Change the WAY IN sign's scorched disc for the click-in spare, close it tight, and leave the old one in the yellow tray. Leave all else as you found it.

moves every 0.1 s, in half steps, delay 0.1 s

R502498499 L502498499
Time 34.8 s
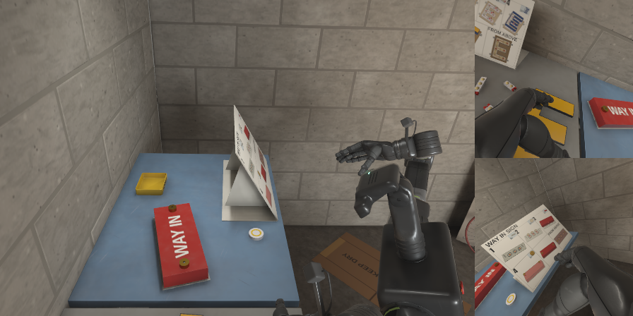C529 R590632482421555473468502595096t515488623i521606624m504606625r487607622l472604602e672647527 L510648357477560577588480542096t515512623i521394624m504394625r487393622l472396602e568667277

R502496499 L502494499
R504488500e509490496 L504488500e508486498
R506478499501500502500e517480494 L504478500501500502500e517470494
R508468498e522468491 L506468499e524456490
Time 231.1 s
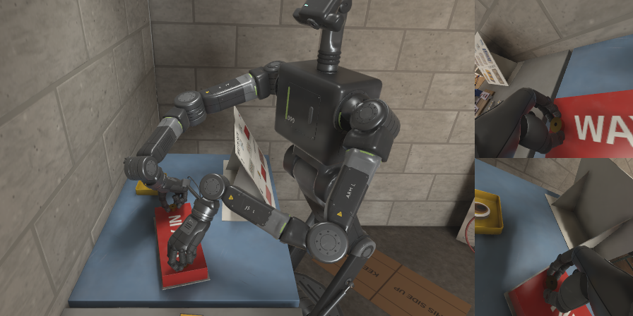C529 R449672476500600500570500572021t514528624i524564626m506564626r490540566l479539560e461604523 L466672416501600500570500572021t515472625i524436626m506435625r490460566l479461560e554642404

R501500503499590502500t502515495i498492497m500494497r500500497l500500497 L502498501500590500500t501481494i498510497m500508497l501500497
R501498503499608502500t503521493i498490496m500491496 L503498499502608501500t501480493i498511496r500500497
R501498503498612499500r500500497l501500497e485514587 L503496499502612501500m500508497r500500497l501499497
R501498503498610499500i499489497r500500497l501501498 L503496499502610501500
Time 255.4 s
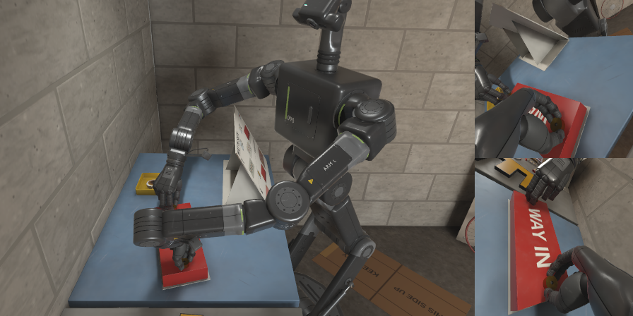C529 R449672476500600500463500407018t515530624i524562625m506564625r490542556l478542551e467617577 L466672416500600500463500407018t516470624i524437625m506437625r489457556l478458551e528616405

R502498501500488500500t500499500i500501500m501502500 L504498502500488500500t500501500i500498500
R502498501500462500500t499499500i500502500m500502500 L502498501498462499500t500501500i500498500m500498500
R502498501502434501500t499498500i500502500m500503500 L503498499498434499500t500501500i500497500m500497500
R500498500502418501500t499496500i500504500m500503500 L503498499500416500500t500503500i500496500m500496500
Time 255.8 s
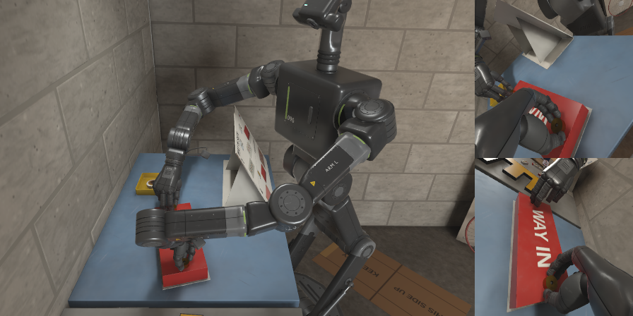C529 R449672476500600500474500404023t515528624i524564625m507566625r490542556l478542551e466616577 L466672416501600500473500404023t516473625i524435625m506436625r489457556l478458551e531618403

R503498499500414500500 L504498497499412502500t501502499i500497500
R503498499498410499500t500498500 L503498499499408502500t501502499m500498500
R503498499498402499500 L503498499499402502500r501501502l500501502
R503498499500392500500 L503498499501394503500t499501500i500499500m500499500r501503504
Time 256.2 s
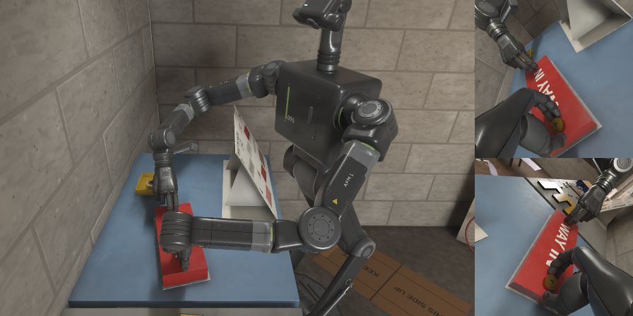C529 R449672476499600500530501405029t514524624i524568625m507569625r490542556l478542551e463613571 L466672416501600499531499405029t516476624i524432625m506432625r489457556l478458551e546627395

R503498499500384500500r500499501l500499501e482494395 L504498500502386501500r500502506l501502505
R503498499500386500500r500499502 L504498502502386501500i499499500r500501504l501501503
R503498499502386501500i500501500r500500503l500500503 L501498503500386500500
R504498502502388501500r500500503l500500503e496470386 L501498503499390502500r500500502l500500502
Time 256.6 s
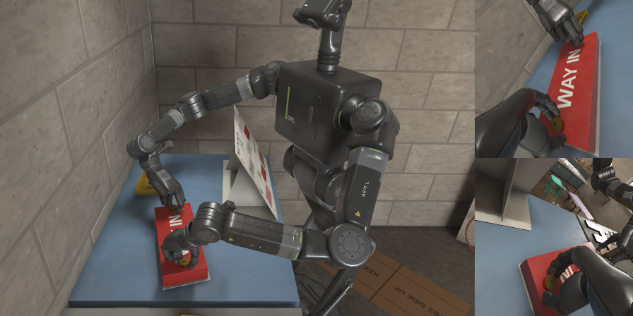C529 R449672476500600499587500450030t514524624i524568625m507569625r490541557l478541552e460613553 L467673416501600500587499451031t515477624i524431625m506431625r490460561l478460555e562634392

R501498503502386501500t501500500m500501500r500500504l500499503 L501498503499388502500
R500498504502384501500r500500503l500500502 L501498503500384500500r500500502
R501500503504382502500r500500503l500500502 L499498502498382499500r500500502l500500502
R501500503503382504500l501500502e513476430 L502498501498382499500r500500502
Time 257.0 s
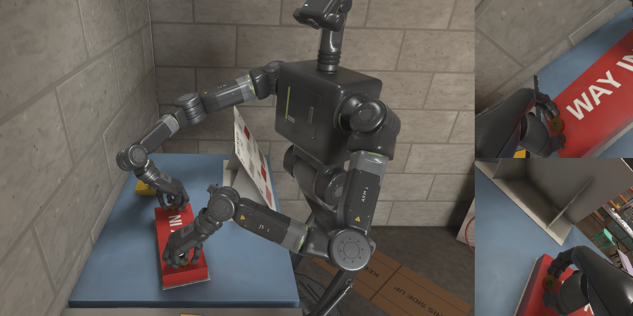C529 R449672476501600499597500524031t515524624i524569625m507570625r490541562l478540555e460608532 L467672416500600501597500524031t515477624i524431625m506431625r490460563l478460557e564643399

R499498502501408503500r500500502 L501498503498406499500r500500502
R501498503502448501500i499501500r500500502l500500502 L503498504498446499500
L502500501497482496500l501501501
R502498501l500500501
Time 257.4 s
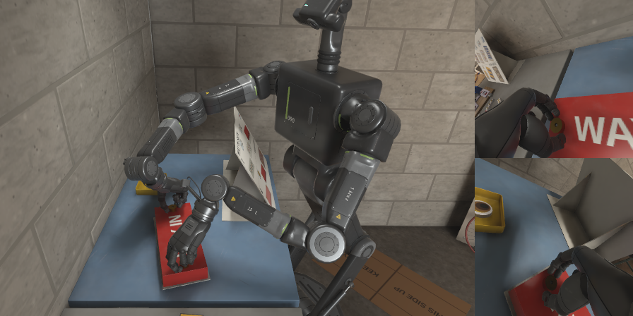C529 R449672476500600499565500576031t515524624i524569625m507570625r490541564l478540557e462605523 L466672416499600501565500576031t515477624i524431625m506431625r490460566l478460559e556648412

Rr500499501 L502498501
Rt500502500i500498500m500498500r500499501l501499501 Lt500498500i500502500m500502500
Rt500504500i500496500m500496500 L502498501t500493500i500504500m500504500
R501498503499502502500 L503498499500502500500t500496500
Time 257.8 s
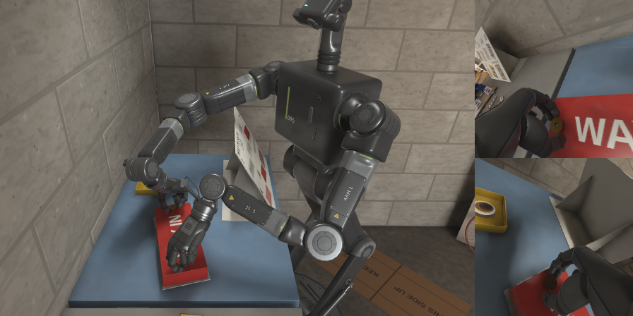C529 R449672476500600500564500577031t515524624i523570625m507570625r490540566l478540559e462605522 L466672416500600500564500577030t515476624i523431625m506431625r490460566l479461560e555648413

R501498503499506502500t500503500i500496500m500496500 L503498499500506500500t500497500i500504500m500504500
R500498500500508500500t500503500i500496500m500496500 L503498499500508500500t500502500i500504500m500504500
R502498501500514500500t500498500i500496500m500496500e498496499 L503498499500514500500i500504500
R502498501500526500500t500502500i500499500m500499500 L502498501500526500500t500493498i500501499m500502499r500500499l500500499
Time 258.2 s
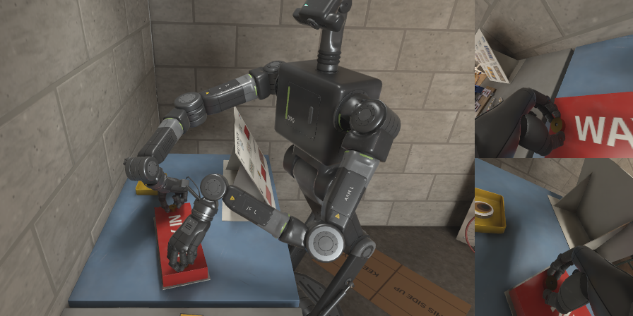C529 R449672476500600500567500575023t515528624i523565625m507565625r490540566l479539559e462605523 L467672416500600500566500575022t516473624i524436625m506436625r490460566l479461560e555648412

R502498501499558502500t501511497i499496498m499496498r500500498l500500499 L502500501500556500500t501484496i499505498m500505497r500500497l500500497
R502498501500588500500t502519494i499493497m499493496r500500497l501500497 L501500503500588500500l501500497
R502498501498606499500t502516495e486516563 L502498501502606501500i499507498r500500497
R502498501498610499500t502512497i499495499m500494498r500500497l501501497 L502498501502610501500t501485496i499508498m500505498r500500497l501499497
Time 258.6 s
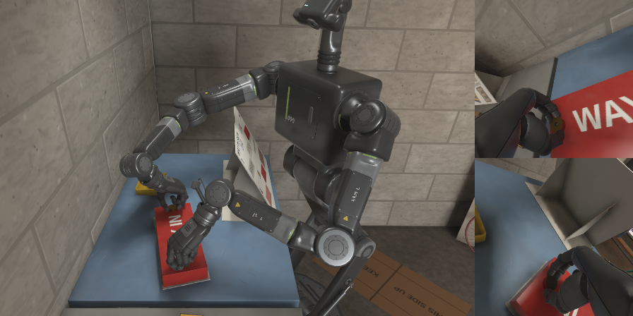C529 R449672476499600500589501546020t515529624i523564625m506564625r490540564l479539558e461606527 L467673416501600500588499547019t516471623i523436625m506438624r490460564l479461557e561646405

R502498501498610499500t502514497i499494499r500500497 L502498501502612501500t501483495i499509497m500506497
R502496501498610499500t501511497i499494499l500500498e493514605 L502498501502612501500m500507497r500500497l500500498
R502498501498612499500r500500497l500500498 L502498501502612501500r500500497l500500498
R502498501500608500500l500500498 L502496501502608501500l500500498
